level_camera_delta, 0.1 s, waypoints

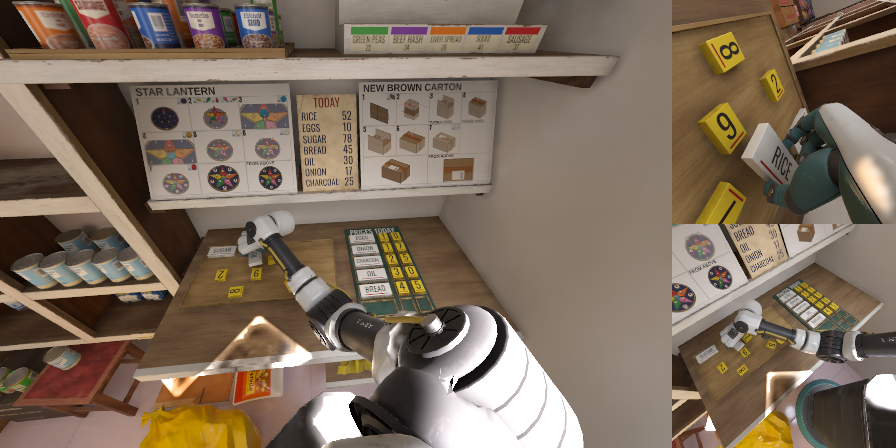R -293 603 548, -15 88 45, -96 -2 -29, 24, tips 15 20 124, 15 74 125, 7 43 66, -10 40 58, -21 40 53. Base. Head -45 40. Camera 660, 0 65 76, 100 0 0

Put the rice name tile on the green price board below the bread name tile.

R587495454500543500485t501512498i501489498m500501496r499502498l500501499 B500500500 E502501
